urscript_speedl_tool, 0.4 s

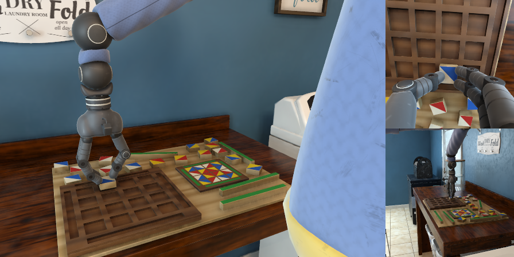R -234 340 701, 0 100 -1, -90 0 -44, 19, tips 0 -22 177, 15 20 178, -15 20 178. Base. Camera 1310, 0 29 96, 100 -1 0

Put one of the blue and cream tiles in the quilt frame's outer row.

speedl(in_tool([-0.001, 0.000, 0.024, 0.00, 0.00, 0.00]), a=5)
rq_move(248)
set_thumb([0.000, 0.000, 0.000])
set_index([0.000, 0.000, 0.000])
set_middle([0.000, 0.000, 0.000])
set_base([0.000, 0.000, 0.000])
